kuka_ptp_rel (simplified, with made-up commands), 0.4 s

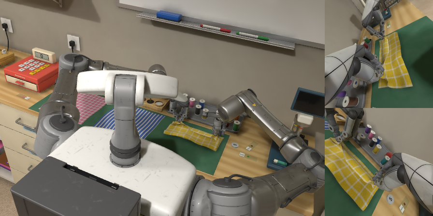R joints 63 46 -51 95 -128 73 -137, 675 -94 50, 1 0 -100, 96 26 1, 0, tips 18 47 133, 26 56 136, 3 51 135, -12 51 131. L joints 80 53 -80 98 98 -44 -11, 683 91 53, 0 0 -100, -35 94 0, 0, tips 19 -51 131, 25 -59 133, 10 -59 139, -11 -51 132. Torso joints 608. Base. Camera -366 -244 851, 77 30 -56, 41 -91 7

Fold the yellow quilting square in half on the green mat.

R: PTP_REL {A1 -0.72, A2 -0.76, A3 -0.68, A4 -1.75, A5 -0.85, A6 -1.71, A7 -0.66}
L: PTP_REL {A1 -1.17, A2 -1.63, A3 -0.38, A4 -2.69, A5 0.07, A6 0.73, A7 -1.96}
